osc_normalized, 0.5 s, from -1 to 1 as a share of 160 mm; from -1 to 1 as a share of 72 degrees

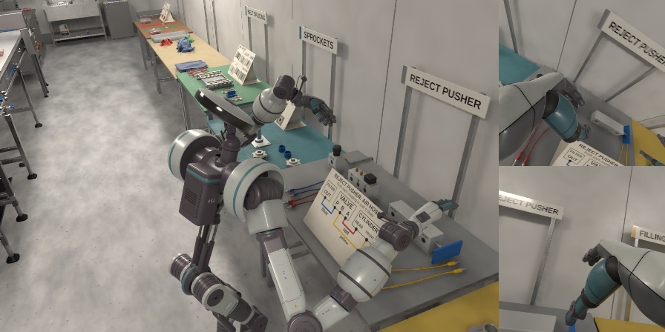R 557 -639 258, 81 0 -58, 53 -42 74, 119, tips 21 -14 152, 30 130 154, 6 130 155. L 601 -86 473, -5 -80 -60, -94 -17 30, 49, tips 21 -23 153, 30 -93 154, 6 -93 155. Base. Camera -731 -1092 1240, 55 66 -51, 74 -67 -6

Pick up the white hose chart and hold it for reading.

[0.002, 0.000, -0.001, 0.000, 0.000, 0.000, -1.00, 0.000, 0.000, 0.000, 0.000, 0.000, 0.000, 0.000, 0.000, 0.000, -0.245, -0.698, -0.347, 0.118, 0.105, -0.259, 0.15, 0.000, 0.000, 0.000, 0.000, 0.000, 0.000, 0.000, 0.000, 0.000, 0.000, 0.000, 0.000]
